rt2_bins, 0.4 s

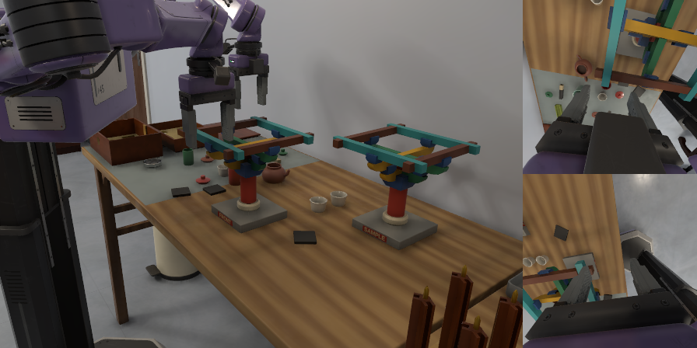R 367 -137 1060, 1 1 -100, -79 -61 -1, 70. L 419 193 1061, 1 0 -100, -79 -62 0, 70. Base. Camera 506 -956 1304, -4 93 -36, 100 5 0

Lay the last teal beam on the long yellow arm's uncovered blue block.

0 125 94 128 127 128 128 66 108 148 128 128 128 128 66 128 128 128
